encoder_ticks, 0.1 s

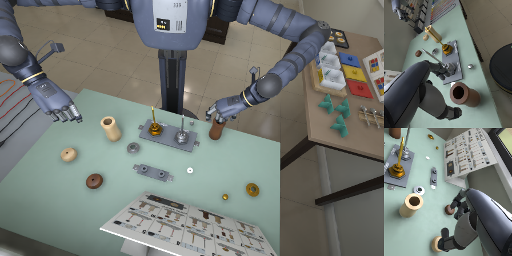R joints 91 80 -95 114 101 -51 -21, 470 -302 193, 0 0 -100, 65 76 0, 29, tips 16 16 107, 16 78 107, 6 43 74, -10 40 66, -21 39 59. L joints 78 69 -89 115 111 -58 -54, 414 212 140, -1 0 -100, 0 100 0, 73, tips 15 -3 124, 24 -91 125, 6 -91 125, -10 -40 66, -21 -39 59. Torso joints 769. Base. Camera 847 41 711, -55 8 -83, 1 100 9
3085,2959,963,3341,3201,1468,1808,29,16,16,107,16,78,107,6,43,74,-10,40,66,-21,39,59,2931,2829,1034,3351,3315,1394,1430,73,15,-3,124,24,-91,125,6,-91,125,-10,-40,66,-21,-39,59,769,0,0,2048

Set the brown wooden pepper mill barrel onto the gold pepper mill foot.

3085,2958,963,3340,3200,1468,1808,29,15,16,107,16,78,107,6,43,74,-10,40,66,-21,39,59,2925,2843,1033,3367,3308,1402,1431,73,15,-2,124,24,-90,125,6,-91,125,-10,-41,66,-22,-39,59,769,0,0,2048
